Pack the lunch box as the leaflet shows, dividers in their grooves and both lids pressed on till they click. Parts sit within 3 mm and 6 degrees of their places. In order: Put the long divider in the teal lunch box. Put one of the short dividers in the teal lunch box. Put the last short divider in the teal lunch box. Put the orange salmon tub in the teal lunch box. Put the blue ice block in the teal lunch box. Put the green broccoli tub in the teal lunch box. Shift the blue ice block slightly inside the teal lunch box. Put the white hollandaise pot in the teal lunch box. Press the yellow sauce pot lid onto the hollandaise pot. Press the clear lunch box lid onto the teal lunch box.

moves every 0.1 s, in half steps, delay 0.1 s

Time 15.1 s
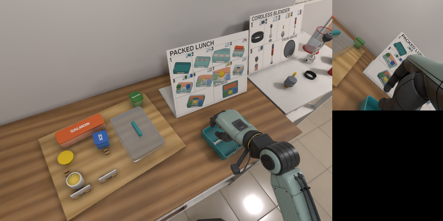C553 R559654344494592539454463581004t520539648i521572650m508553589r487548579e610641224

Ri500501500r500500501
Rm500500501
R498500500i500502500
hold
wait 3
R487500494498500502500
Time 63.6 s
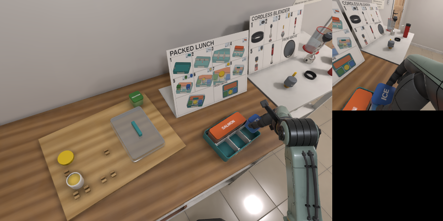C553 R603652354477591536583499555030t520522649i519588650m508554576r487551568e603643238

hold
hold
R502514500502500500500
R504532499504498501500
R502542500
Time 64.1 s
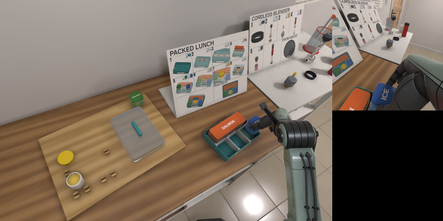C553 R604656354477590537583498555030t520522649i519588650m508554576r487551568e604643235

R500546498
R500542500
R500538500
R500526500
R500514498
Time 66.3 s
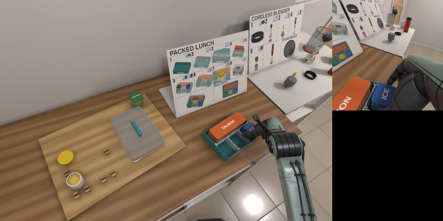C553 R604668354477590537583498555040t520516649i519597650m508552588r487548578e604642230

Rr500500501
R500496500
R500484498
R498468500
R490448504
R475434508
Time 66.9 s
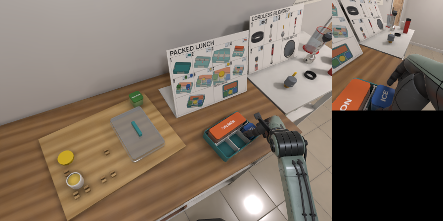C553 R603662354477590537583498555039t519516649i519596650m508552589r487548580e604643233

R446448514
R417468523
R403482527
R399486528498498500500
R399490526
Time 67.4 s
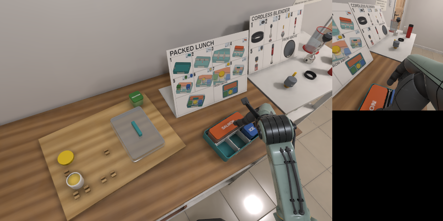C553 R584652359478590537583498555039t520516649i519596650m508552589r487548580e600643248

R401490525
R401490525
R403490525
R409490524
R417490523498498500500
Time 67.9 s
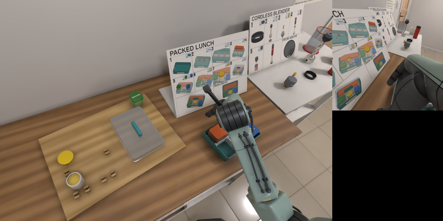C553 R556649366478590537583498555039t520516649i519596650m508552589r487548580e588640263

R438492518
R461494510
R483498505
hold
hold
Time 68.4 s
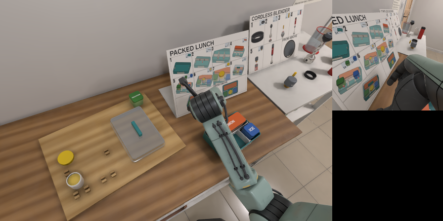C553 R544648369478591536583498556039t520516649i519596650m508552589r487548580e582637268

hold
hold
R500498500
Re498508502
Re495516507
R500498500e491524509
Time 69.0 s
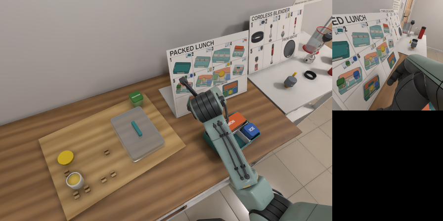C553 R544647369477590536583498556039t520516649i519596650m508552589r487548580e581639269

Re490526512
R500500500e490528514
Re490526512
Re493520509
R500502500
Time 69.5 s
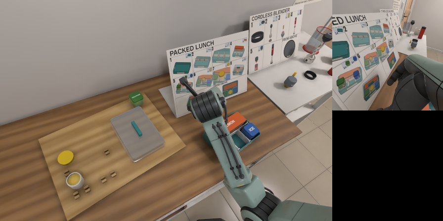C553 R544647369477590536583498556039t520516649i519596650m508552589r487548580e579646272

hold
R500500500
hold
hold
R482502499t500498500i500502500
R459504498t500497500i500504500
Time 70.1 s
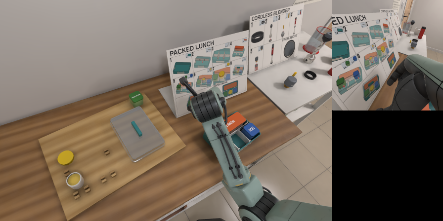C553 R544647369477590536583498556039t520516649i519596650m508552589r487548580e578646272

R433506496t500497500
R412508493
R398508492
R394510492498498502500
R394510494
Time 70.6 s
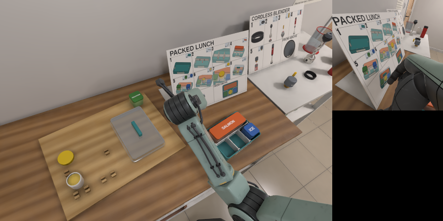C553 R521650367478591536583498556044t519513649i519600650m508552589r487548580e565640276

R395508502
R400508521
R409508540
R426508556
R441506566
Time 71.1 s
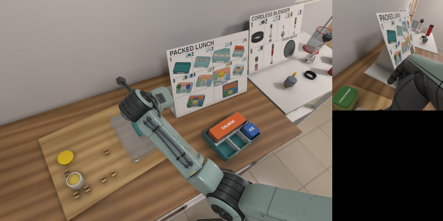C553 R493652373477591535583499556044t519513649i519600650m508552589r487548580e547627284

R458502557
R472500541
R485500523500498502500
R497500509
hold
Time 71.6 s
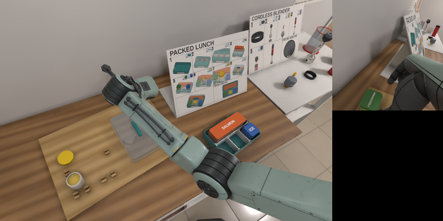C553 R484653384477591535582499557044t519513649i519600650m508552589r487548580e541617291

hold
R497508509
R492518515
R488528524500502500500
R486536528
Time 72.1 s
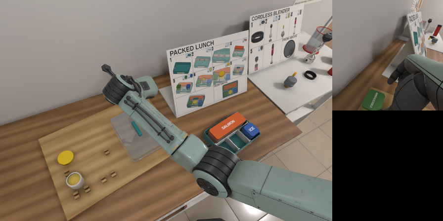C553 R483656386476591535582500557044t519513649i519600650m508552589r487548580e540614293

R490538524
R494538515
R497530507
R500520502
R500510500
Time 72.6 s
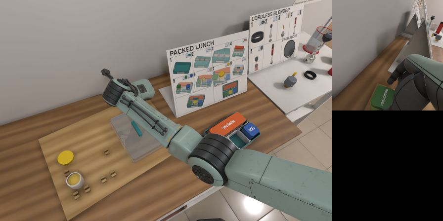C553 R481666391477591535583499556044t519513649i519600650m508552589r487548580e537608296

hold
R500500500
hold
R502500500500502500500t500502500i500498500
Rt500506500i500495500
hold
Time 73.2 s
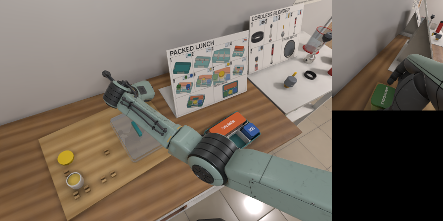C553 R481667391477591535583500556041t519515649i519597650m508552589r487548580e537608296

Rt500505500i500495500
Rt500504500i500495500
Rt500504500i500495500
Rt500504500i500495500
Rt500499500i500499500
Rt500506499i501493499m500500499r500500499
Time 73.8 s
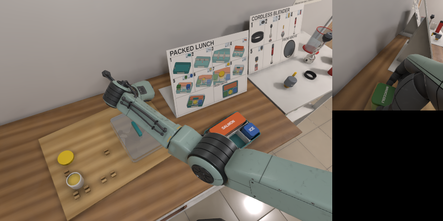C553 R481667391477591535583500556031t519521649i519590650m508552589r487548580e537608296

Rt501513498i502486498m500500497r500500496
R500498500t502519496i503481496m500500496
R500484500m500500496r500500496
R500466500t502520496i503481496m500500496r500500497
R500446498m500500496r500500497
R500434498m500500496r500500497
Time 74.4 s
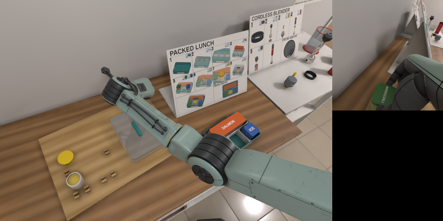C553 R481659391477591536583500556029t520522648i520588650m508552582r487548573e537609296

R500442500i502481496m500500496r500501497
R500460502
R500480502m500501497r500501497
hold
R500498500
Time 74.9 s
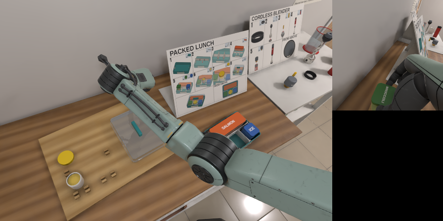C553 R481650391477591535583500556029t520522648i520588650m508553577r487550569e537608296

Rm500501499r500502499
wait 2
R515498490
R531498477
R547502466
R556500459
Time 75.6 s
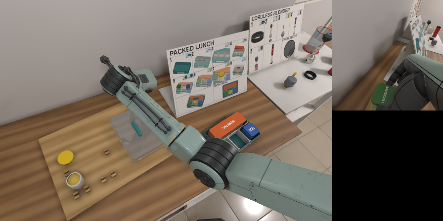C553 R485650388477591535583500556030t520522648i520588650m508554576r487551568e542617292

R564502454
R569502449
R575502446
R580502441
R583502437
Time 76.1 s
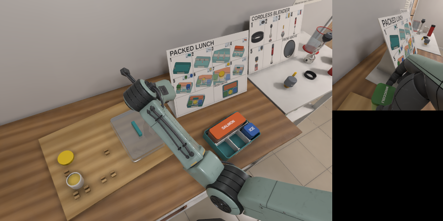C553 R504650374476590536583500556030t520522648i520588650m508554576r487551568e557635280

R585502436500502498500
R585502436
R585502436
R588500438
R590500442
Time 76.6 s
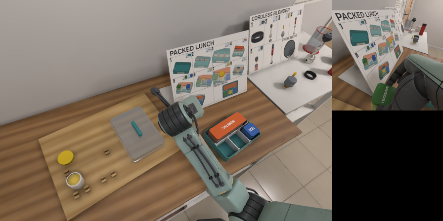C553 R528650356476590536583500556030t520522648i520588650m508554576r487551568e575647266

R593502445
R595502449500502498500
R596502453
R597502457
R597502461
